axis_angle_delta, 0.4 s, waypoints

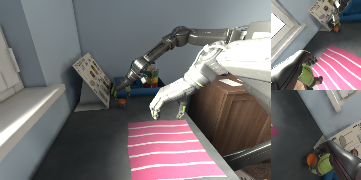R 659 -85 62, 12 -21 -97, 86 51 0, 40, tips 15 18 125, 21 73 126, 4 73 126, -12 74 121, -28 77 109. L 417 176 159, 0 0 -100, -100 7 0, 51, tips 15 -14 124, 21 -80 125, 4 -80 125, -13 -81 121, -28 -82 109. Base. Camera 456 565 420, 17 -90 -41, -98 -18 -1

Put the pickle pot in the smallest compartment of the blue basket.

right position: -0.1 0.1 -2.0; rotation: 0.47 0.88 0.04 0.3; gripper: 2.4; thumb: 0.0 0.9 -0.2; index: 0.0 -0.6 -0.1; middle: 0.0 -0.3 -0.1; ring: 0.0 -0.8 0.0; little: 0.0 -0.9 0.0
left position: 0.0 0.0 0.0; rotation: 1.00 0.03 -0.01 0.1; gripper: 5.2; thumb: 0.0 0.0 0.0; index: 0.0 0.0 0.0; middle: 0.0 0.0 0.0; ring: 0.0 0.0 0.0; little: 0.1 0.0 0.0
base: 0.0 0.0 0.0
